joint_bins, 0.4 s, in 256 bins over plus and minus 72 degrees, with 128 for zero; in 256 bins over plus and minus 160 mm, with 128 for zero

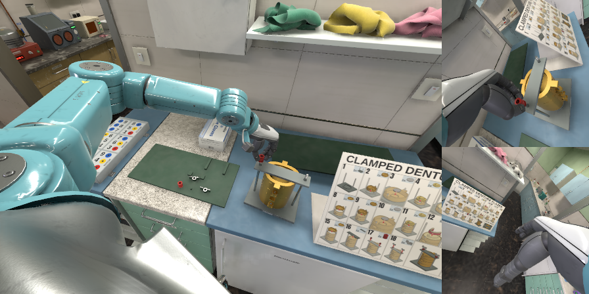R joints 68 108 -15 111 111 -98 15, 251 -468 548, 0 0 -100, 100 1 0, 96, tips 15 -12 123, 21 106 124, 4 106 125. L joints 83 58 -96 112 58 -49 39, 482 220 202, 1 1 -100, -90 43 -1, 8, tips 15 -33 124, 24 -57 125, 6 -56 125. Torso joints 488. Base. Head 40 44. Camera 86 53 639, 55 46 -70, 64 -77 0

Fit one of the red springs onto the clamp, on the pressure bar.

128 128 128 128 128 128 128 255 128 128 128 128 128 128 128 128 128 125 127 128 127 125 130 129 0 128 128 128 128 128 128 128 128 128 128 128 128 128 128 128
